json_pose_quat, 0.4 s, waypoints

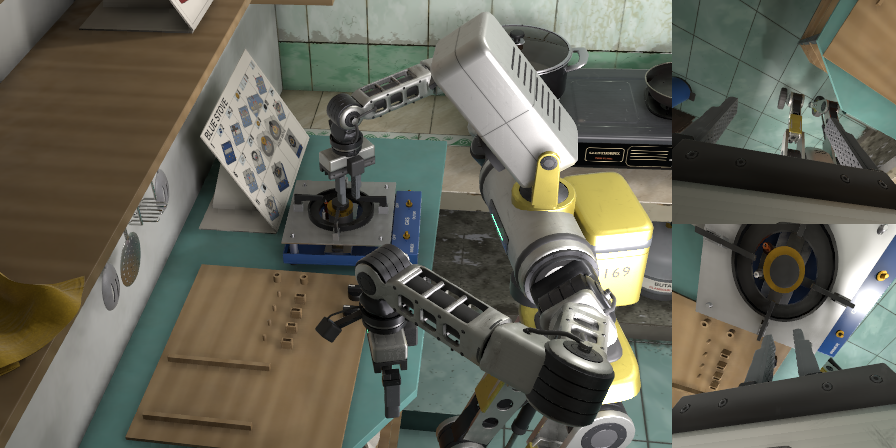R 319 -436 168, 0 0 -100, -91 -41 0, 24. L 340 250 321, 0 0 -100, 0 -100 0, 110. Base. Camera 467 1188 1338, -6 -79 -61, -99 11 -5
{"right": {"position": [0.319, -0.436, 0.168], "rotation": [0.000, -0.841, 0.542, -0.003], "gripper": 0.024}, "left": {"position": [0.340, 0.250, 0.321], "rotation": [0.000, -1.000, -0.001, 0.000], "gripper": 0.110}, "base": [0.000, 0.000, 0.000]}

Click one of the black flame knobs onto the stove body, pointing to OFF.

{"right": {"position": [0.324, -0.320, 0.154], "rotation": [0.000, -0.936, 0.352, -0.002]}}
